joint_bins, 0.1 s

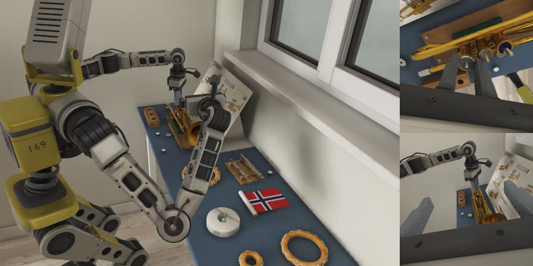R joints 19 48 18 123 -66 67 -29, 397 -206 348, 42 91 -7, 91 -42 2, 110. L joints 89 19 -83 58 -94 95 -15, 575 139 137, 0 0 -100, -81 -59 0, 24. Torso joints 329. Base. Camera -200 -924 763, 56 65 -52, 77 -64 2

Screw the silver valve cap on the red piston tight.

128 128 128 128 128 128 128 255 128 128 127 127 129 128 84 0 128 128 128 128
